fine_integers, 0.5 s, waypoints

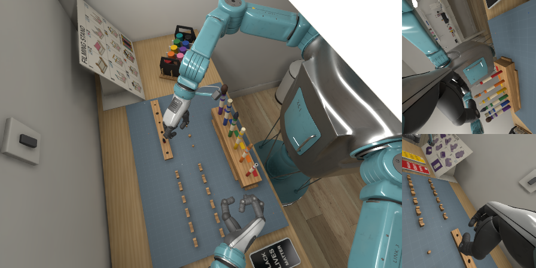R 603 12 151, 0 7 -100, 75 66 5, 10, tips 18 30 106, 17 65 108, 7 43 74. L 454 242 203, 7 -95 -31, 100 7 0, 12, tips 17 -28 107, 18 -66 107, 6 -43 74. Base. Camera 560 313 717, -5 -45 -89, -99 11 0
60340,1240,15063,-12745,-28403,-1070,951,1750,2953,10613,1742,6497,10807,657,4310,7427,45354,24207,20343,13773,14734,-9986,1162,1720,-2784,10670,1788,-6586,10718,631,-4306,7441,0,0,0

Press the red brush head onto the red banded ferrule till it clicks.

67350,-1807,8068,-12637,-28232,-923,868,1759,2929,10618,1722,6474,10805,656,4318,7447,45356,24210,20310,13774,14734,-9991,1126,1727,-2779,10584,1783,-6594,10723,631,-4310,7456,-10,7,1
